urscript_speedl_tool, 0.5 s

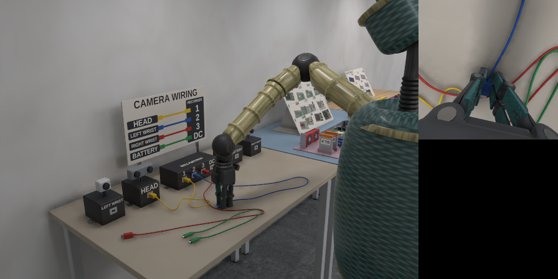R 42 647 1251, 0 100 -1, 49 -1 -87, 17. Base. Camera 1485, -1 30 95, 100 3 0

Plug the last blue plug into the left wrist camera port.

speedl(in_tool([0.000, 0.001, 0.000, 0.01, 0.00, -0.02]), a=5)
rq_move(181)
set_base([0.000, 0.000, 0.000])
